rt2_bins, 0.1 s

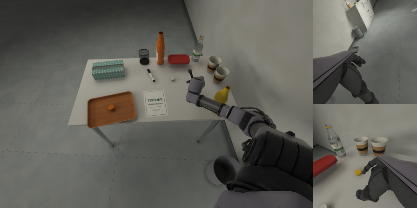R 389 -708 800, 59 -27 -76, -51 -85 -10, 30, tips 15 15 124, 23 77 126, 5 43 74, -11 40 66, -27 37 59. L 292 461 690, 8 5 -100, 98 -18 6, 96, tips 15 12 123, 26 -105 124, 5 -106 125, -16 -106 122, -40 -102 103. Base. Head -53 58. Camera 201 -55 1524, 32 -42 -85, -80 -60 0

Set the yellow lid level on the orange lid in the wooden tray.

0 121 118 126 128 128 118 174 128 128 128 128 128 128 128 128 128 128 128 128 128 128 128 128 128 128 128 128 128 0 128 128 128 128 128 128 128 128 128 128 128 128 128 128 128 128 128 128 128 128
